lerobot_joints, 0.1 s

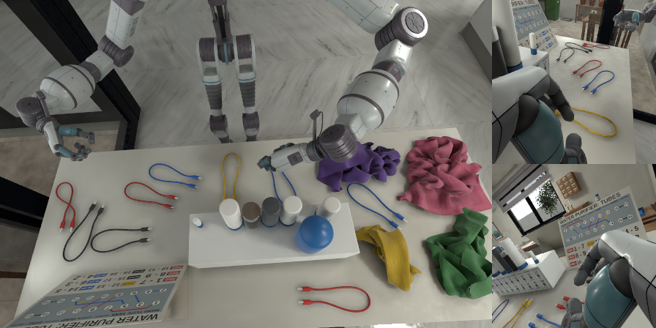R joints -2 32 35 99 105 -77 -6, 476 -474 196, 7 89 -45, 99 1 17, 11, tips 24 35 133, 26 80 135, 8 54 93. L joints 58 56 -62 101 113 -60 -19, 542 153 164, -49 -33 -81, -55 84 -1, 11, tips 24 -36 133, 26 -80 135, 9 -54 93. Torso joints 553. Base. Camera 953 87 970, -43 -2 -90, 5 100 -5
{"right_j1.pos": -2.1, "right_j2.pos": 32.5, "right_j3.pos": 35.0, "right_j4.pos": 99.1, "right_j5.pos": 105.4, "right_j6.pos": -76.8, "right_j7.pos": -5.7, "right_grip.pos": 10, "right_thumb_x.pos": 24.3, "right_thumb_y.pos": 35.0, "right_thumb_z.pos": 133.3, "right_index_x.pos": 26.1, "right_index_y.pos": 79.6, "right_index_z.pos": 135.0, "right_middle_x.pos": 8.4, "right_middle_y.pos": 54.0, "right_middle_z.pos": 92.8, "left_j1.pos": 57.9, "left_j2.pos": 56.1, "left_j3.pos": -62.2, "left_j4.pos": 101.0, "left_j5.pos": 112.5, "left_j6.pos": -60.0, "left_j7.pos": -19.2, "left_grip.pos": 9, "left_thumb_x.pos": 24.3, "left_thumb_y.pos": -35.8, "left_thumb_z.pos": 132.8, "left_index_x.pos": 26.2, "left_index_y.pos": -80.2, "left_index_z.pos": 135.2, "left_middle_x.pos": 8.6, "left_middle_y.pos": -54.3, "left_middle_z.pos": 92.8, "t1.pos": 552.6, "forward.pos": 0.0, "left.pos": 0.0, "turn_left.pos": 0.0}

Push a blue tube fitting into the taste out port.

{"right_j1.pos": -1.6, "right_j2.pos": 31.5, "right_j3.pos": 34.4, "right_j4.pos": 97.5, "right_j5.pos": 106.1, "right_j6.pos": -77.2, "right_j7.pos": -7.1, "right_grip.pos": 10, "right_thumb_x.pos": 24.0, "right_thumb_y.pos": 34.6, "right_thumb_z.pos": 133.5, "right_index_x.pos": 26.3, "right_index_y.pos": 80.9, "right_index_z.pos": 134.8, "right_middle_x.pos": 8.4, "right_middle_y.pos": 54.4, "right_middle_z.pos": 93.4, "left_j1.pos": 55.6, "left_j2.pos": 53.3, "left_j3.pos": -62.6, "left_j4.pos": 93.1, "left_j5.pos": 117.1, "left_j6.pos": -66.1, "left_j7.pos": -29.4, "left_grip.pos": 9, "left_thumb_x.pos": 24.2, "left_thumb_y.pos": -35.9, "left_thumb_z.pos": 132.8, "left_index_x.pos": 26.2, "left_index_y.pos": -80.7, "left_index_z.pos": 135.5, "left_middle_x.pos": 8.5, "left_middle_y.pos": -54.3, "left_middle_z.pos": 92.4, "t1.pos": 552.9, "forward.pos": 0.0, "left.pos": 0.1, "turn_left.pos": 0.0}
